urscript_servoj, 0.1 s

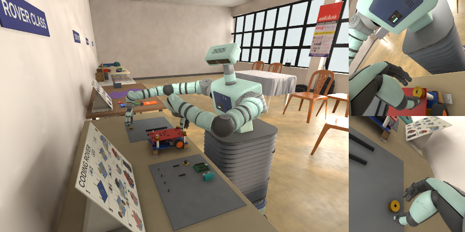R joints 83 58 -64 44 144 -77 -45, 685 -336 41, 0 0 -100, 50 87 1, 36, tips 13 15 104, 20 63 105, 5 64 105. L joints 89 50 -60 104 152 -100 -36, 425 53 126, 0 0 -100, 75 66 0, 34, tips 13 -16 104, 20 -63 105, 5 -63 105. Torso joints 137. Base. Camera 793 930 560, -31 -88 -35, -94 34 -1
servoj([1.4414, 1.0194, -1.1236, 0.7688, 2.5047, -1.3518, -0.7842]) # right
rq_move(141) # right
set_thumb([0.013, 0.015, 0.104]) # right
set_index([0.020, 0.063, 0.105]) # right
set_middle([0.005, 0.064, 0.105]) # right
servoj([1.5590, 0.8766, -1.0387, 1.8178, 2.6445, -1.7417, -0.6271]) # left
rq_move(147) # left
set_thumb([0.013, -0.016, 0.104]) # left
set_index([0.020, -0.063, 0.105]) # left
set_middle([0.005, -0.063, 0.105]) # left
set_torso([0.137])
set_base([0.000, 0.000, 0.0000])

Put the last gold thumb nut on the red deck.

servoj([1.4408, 1.0261, -1.1256, 0.7893, 2.4985, -1.3420, -0.7744]) # right
rq_move(139) # right
set_middle([0.005, 0.065, 0.105]) # right
set_thumb([0.013, -0.015, 0.104]) # left
set_base([0.000, 0.000, -0.0001])
